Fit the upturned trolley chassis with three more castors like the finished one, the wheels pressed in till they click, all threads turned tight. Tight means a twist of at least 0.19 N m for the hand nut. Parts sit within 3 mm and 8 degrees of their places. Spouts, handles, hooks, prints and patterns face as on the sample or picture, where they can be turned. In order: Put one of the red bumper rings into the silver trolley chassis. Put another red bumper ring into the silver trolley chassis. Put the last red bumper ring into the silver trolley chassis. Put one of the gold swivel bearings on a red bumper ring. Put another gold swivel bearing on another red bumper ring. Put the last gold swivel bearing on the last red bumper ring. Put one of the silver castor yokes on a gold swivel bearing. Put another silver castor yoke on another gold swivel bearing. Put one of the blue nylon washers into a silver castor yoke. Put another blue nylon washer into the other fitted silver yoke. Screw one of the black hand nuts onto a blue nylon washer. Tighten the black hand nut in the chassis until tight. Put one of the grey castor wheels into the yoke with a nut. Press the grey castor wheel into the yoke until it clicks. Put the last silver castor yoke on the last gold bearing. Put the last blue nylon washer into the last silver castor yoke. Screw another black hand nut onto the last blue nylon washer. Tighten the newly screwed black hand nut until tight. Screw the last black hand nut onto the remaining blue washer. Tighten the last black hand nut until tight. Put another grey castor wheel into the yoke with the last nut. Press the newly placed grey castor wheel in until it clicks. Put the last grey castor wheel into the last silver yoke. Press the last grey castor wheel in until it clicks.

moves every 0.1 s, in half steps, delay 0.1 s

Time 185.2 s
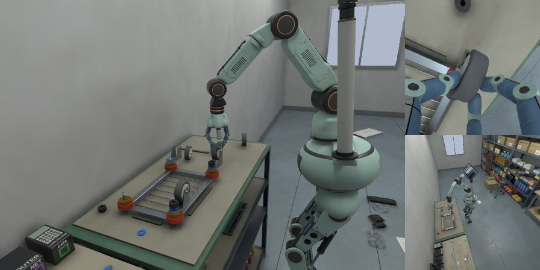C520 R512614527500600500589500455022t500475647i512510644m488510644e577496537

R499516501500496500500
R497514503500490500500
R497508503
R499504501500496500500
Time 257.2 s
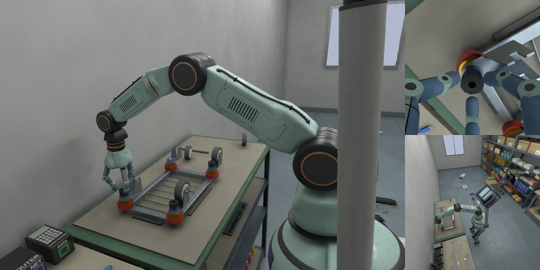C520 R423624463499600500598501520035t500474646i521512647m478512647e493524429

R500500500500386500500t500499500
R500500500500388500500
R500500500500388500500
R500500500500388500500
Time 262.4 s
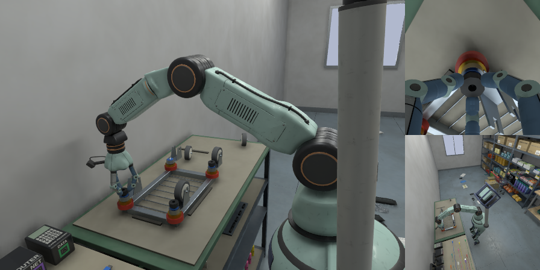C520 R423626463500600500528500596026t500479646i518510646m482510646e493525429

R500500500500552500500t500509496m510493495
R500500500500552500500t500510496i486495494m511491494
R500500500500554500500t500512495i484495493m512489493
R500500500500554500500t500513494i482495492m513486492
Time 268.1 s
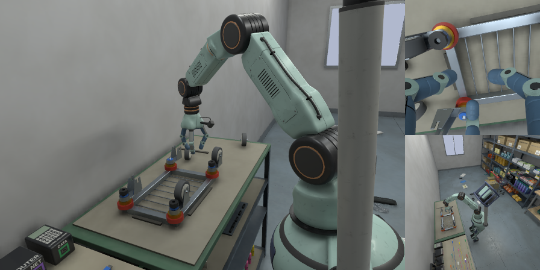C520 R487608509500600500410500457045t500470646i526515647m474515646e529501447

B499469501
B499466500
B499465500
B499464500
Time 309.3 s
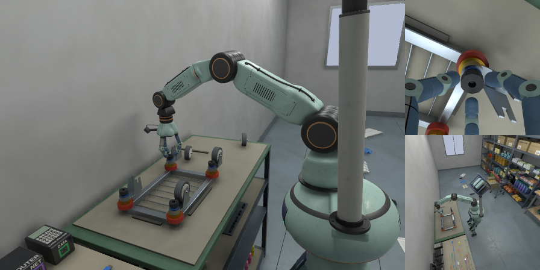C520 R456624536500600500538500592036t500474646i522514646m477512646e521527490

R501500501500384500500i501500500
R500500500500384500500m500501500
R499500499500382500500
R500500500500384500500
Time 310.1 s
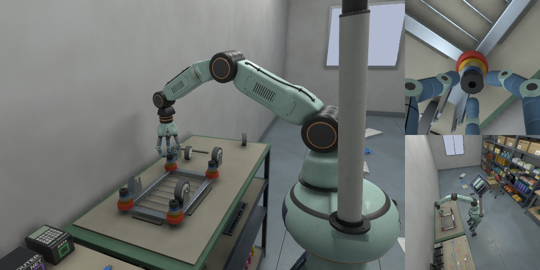C520 R456624536500600500402500522037t500474646i523513646m478513646e521527490

R500514500500410500500
R500508500500456500500
R500502500500488500500
hold
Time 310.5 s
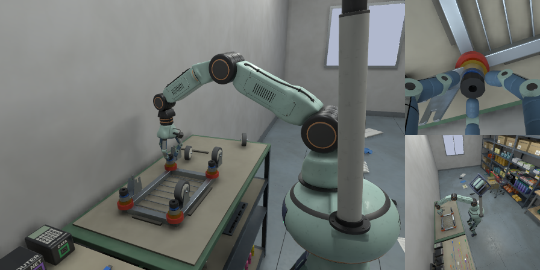C520 R456627536500600500405500470037t500474646i523513646m478513646e521528490

hold
hold
hold
R499500499
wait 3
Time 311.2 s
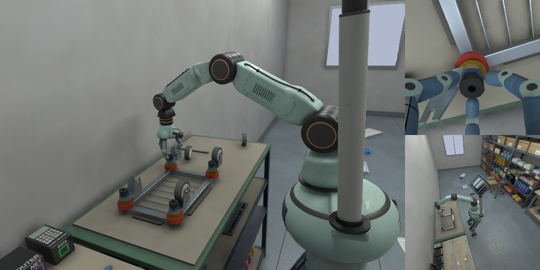C520 R456627536500600500404500470037t500474646i523513646m478513646e520528490

R500500500500504500500t500504500i496497500m504498500
R500500500500506500500
R500500500500504500500t500504500i496498500m504498500
R500500500500504500500t500499500i496498500m504498500
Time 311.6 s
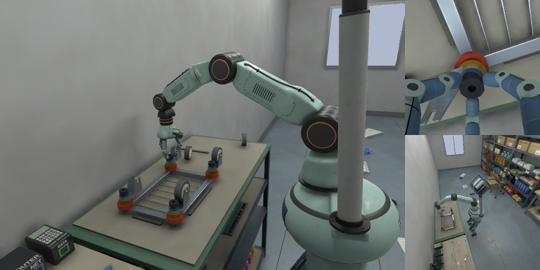C520 R456627536500600500404500473030t500477646i520511647m480512646e520528490

R500500500500504500500t500499500i499500500m504498500
R500500500500508500500t500505498i494497497m505497497
R500500500500522500500t500511496i488493494m511493494
R501500499500538500500i488493494m511493494
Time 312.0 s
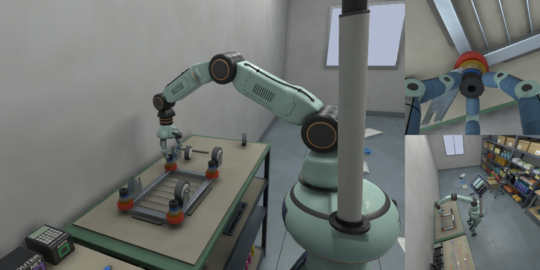C520 R456627536500600500402500478028t500477646i519510646m482511646e520528490

R500500500500546500500
R500500500500548500500t500510496i485495493m511490493
R500500500500548500500t500511495i482496492m511487492
R500500500500548500500t500513495i481497492m512485492
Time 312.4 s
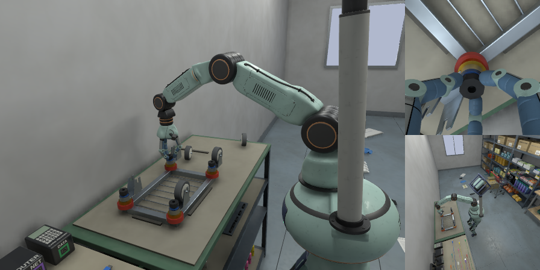C520 R456627536500600500401500512026t500478646i519506646m485514646e520528490

R500498500500548500500i481499492m511483492
R501498501500546500500m510481492
R501500501500536500500i482499492m508480492
R503500500500524500500t500513494i482500492m507479492
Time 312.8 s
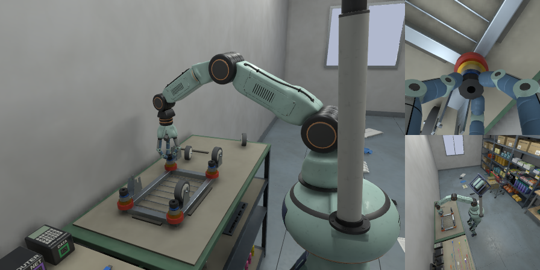C520 R456627536500600500410500544026t500478646i518507645m487516645e520528490

R500500500500496500500m506478492
Ri481501493m506477492
hold
hold
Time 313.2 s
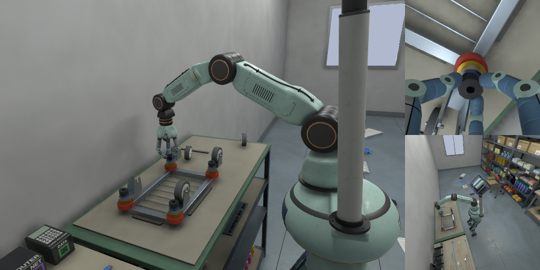C520 R456627536500600500410500544025t500477646i516509645m486515645e520528490

Ri484500494
Rt500511495i488499495m508485494
R503498500t500504499i496500499m502495499
R503496500t500499500i501500500m499500500
R503492500t500497500i503501500m497501500
R501486501t500495500i504502500m495501500
R500472500t500486500i513508500m485504500
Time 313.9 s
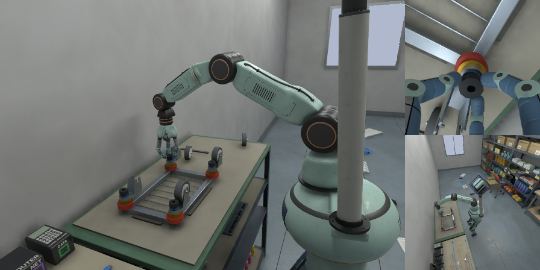C520 R456626536500600500410500544030t500476646i519510646m484517646e521528490

R501456504t500490500i513508500m485503500
R508444520500496500500i509506500m489501500
R520442542500492500500
R530464565500488500500
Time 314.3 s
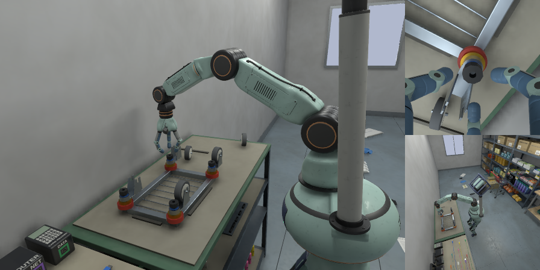C520 R457617538500600500410500543055t500464647i531517646m470519646e523524490

R537488581500486500500
R539504586500484500500
R541508588500484500500
R541520585501484499500
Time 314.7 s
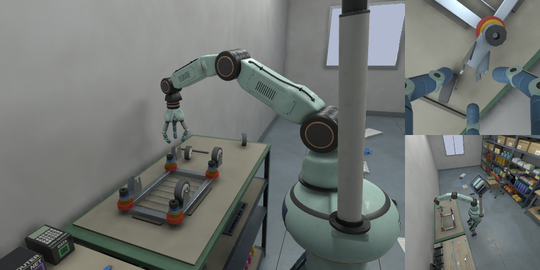C520 R465613554499600500406500534057t500464646i532518646m469519646e527527497

R537532578501486499500
R527534559500488500500
R518528540500492500500
R509516522
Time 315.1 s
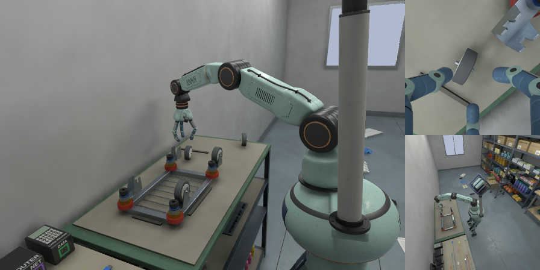C520 R472618570500600499403500524057t500464646i532518646m469519646e529537507

hold
hold
hold
R500514500500498500500
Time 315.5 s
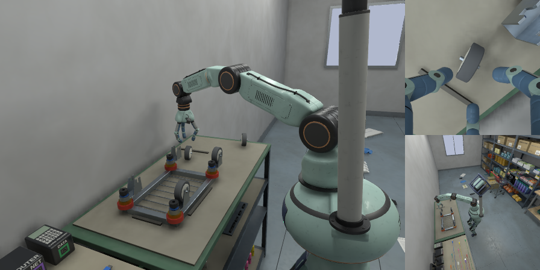C520 R474620573500600500402500522057t500464646i532518646m469519646e529540509

R501530499500496500500
R501544499500494500500
R501546501
R501536501
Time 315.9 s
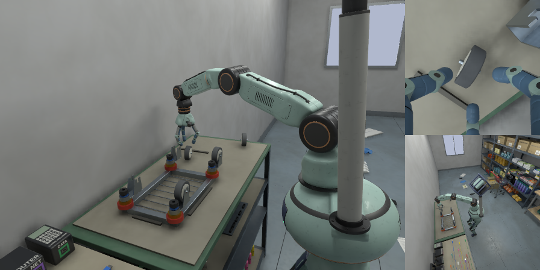C520 R474626572500600500402500519057t500464646i532518646m469519646e529542509

R500524500501498501500
R499516499
R500510500
R500506500
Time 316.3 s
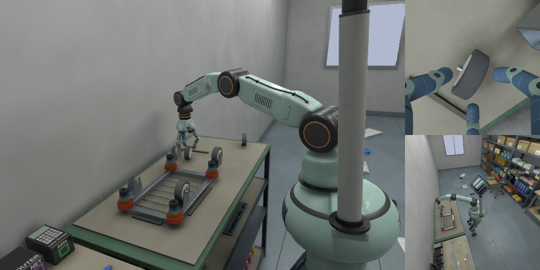C520 R474632573500600500402500518057t500464646i532518646m469519646e529545510

hold
hold
hold
Rt500512500i491495500m509494500
hold
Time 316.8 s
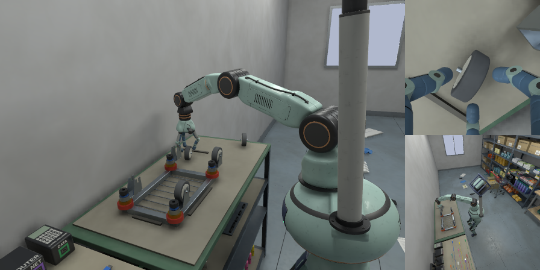C520 R474633573500600500402499518057t500464646i532518646m469519646e528545510

Rt500512500i490495500m509494500
Rt500512500i490494500m510494500
Rt500501499i496497500m505497500
Rt500505497i495496497m505496497
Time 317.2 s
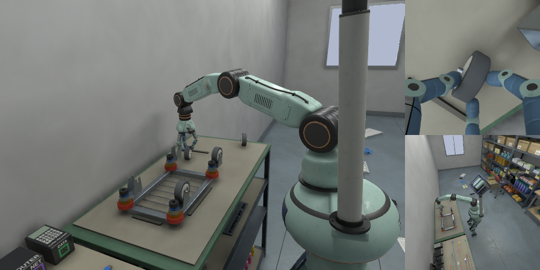C520 R474633573500600500402499518034t500476648i522514647m478513647e528545510

Rt500511494i489491493m511491493
Rt500517492i486489491m514489491
Ri489490493m512490493
Rt500518493i491489495m509489495
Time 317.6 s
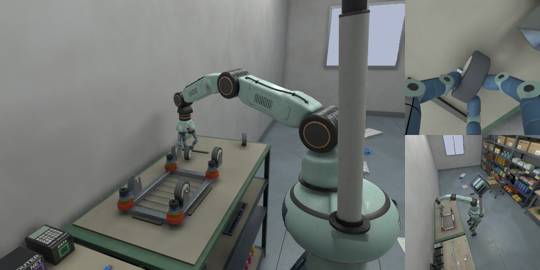C520 R474633573500600500402500518026t500476646i516512644m485512644e528545510

Ri493489496m506488496
Rt500517493i494488495m506487495
hold
R500488500i495487495m505486494
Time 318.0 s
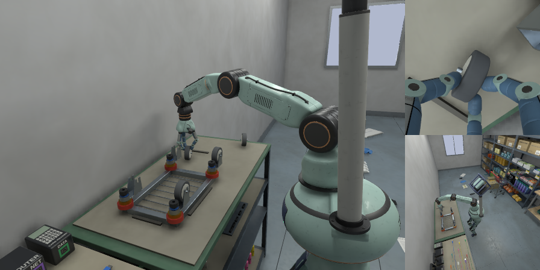C520 R474633573500600500402499518024t500476647i514512644m486512644e528545510

R499468499
R493444493500502500500
R484420482500506500500i496487496m504486495
R477408472499508499500
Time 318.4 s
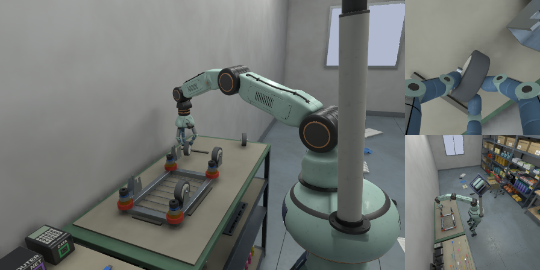C520 R473624571499600500402499519024t500476647i514511644m486511644e529542509

R472408466499510499500t500518492i497486496m503486496
R466418461500512500500
R459424450500514500500i498486496m502486496
R454440442500516500500
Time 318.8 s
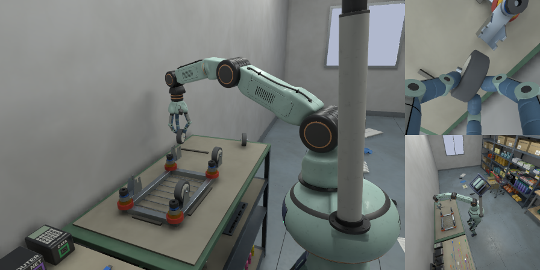C520 R466605563500600500404500527024t500476647i514511644m486511644e528534503

R443458433500518500500i499486496m501485496
R446474436499516499500
R457486447499514499500
R473492468500510500500
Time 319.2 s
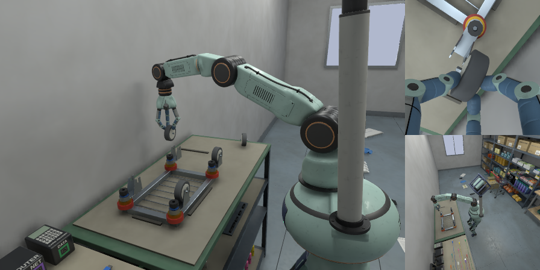C520 R455597550500600500408500539024t500475647i514511644m486510644e523531496

hold
R499498499
hold
hold
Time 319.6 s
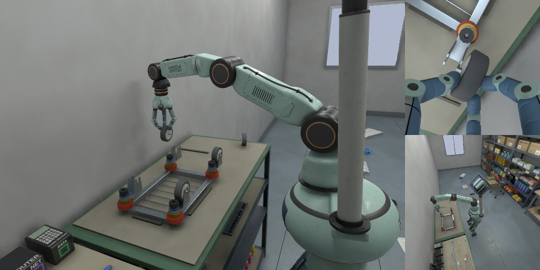C520 R452596547500600500409500542024t500475647i514511644m486510644e521532494

R515506505499500499500
R531512512497498497500
R536518516497498497500
R535524514499500496500t500520491i500486496m501486496
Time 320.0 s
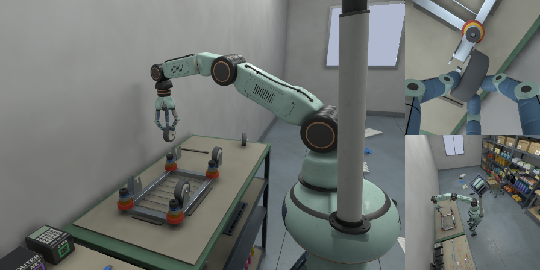C520 R457598549501600499409502541024t500475647i514511644m486510644e522530495

R522526509
R514526506
R506532503
R503538500
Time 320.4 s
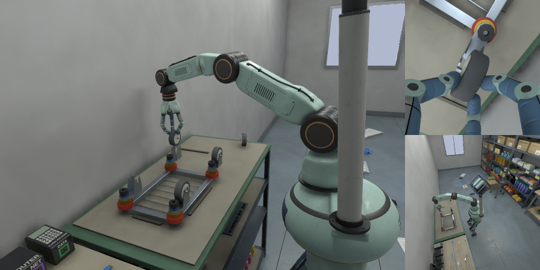C520 R461604551503600499409503541024t500476647i514511644m486510644e524528496

R500538500
R500534500
R500526500
R501522499
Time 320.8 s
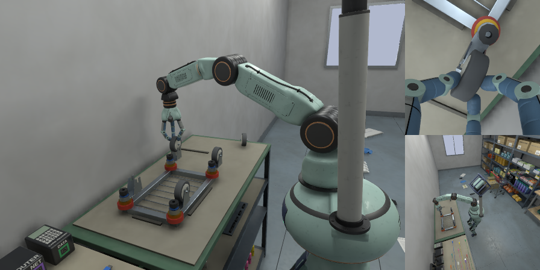C520 R461612551503600499409503541024t500476647i514511644m486510644e524530497

R500518500
R500516500
R501514499500502500500
R504514499500504500500
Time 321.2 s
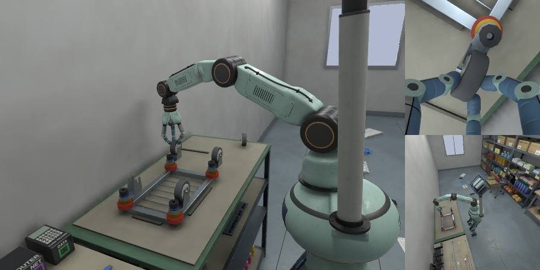C520 R461616551503600499409503541024t500476647i514511644m486510644e523532497

R503508500500504500500
hold
hold
Rt500516493i498494498m503494497
R500498500t500505498i500497499m500497499
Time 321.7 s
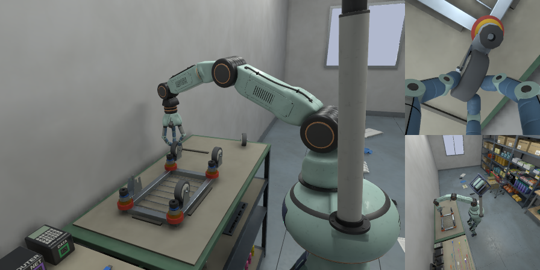C520 R462618551503600499410503543024t500476647i514511644m486510644e523532497

R500496500t500499500i501500500m499500500
R500494500t500496500i503501500m497501500
R497484500t500495500i505502500m495502500
R496474501t500490499i513506501m486506501
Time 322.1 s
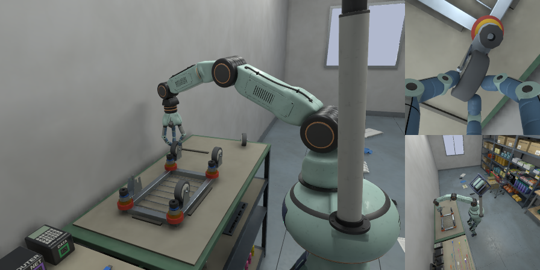C520 R462617551503600499410503543028t500473647i516512644m485512644e523532497

R490474504t500494500i512505502m488505502
R486478508
R480488511m496501501
R477498510
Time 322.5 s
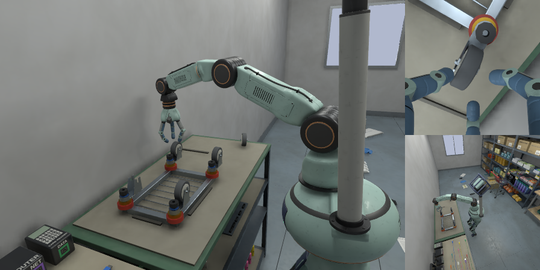C520 R460612552503600499410503543050t500466647i528517646m473517646e523533497

R481508509
R488512505
R496514501
R499514501
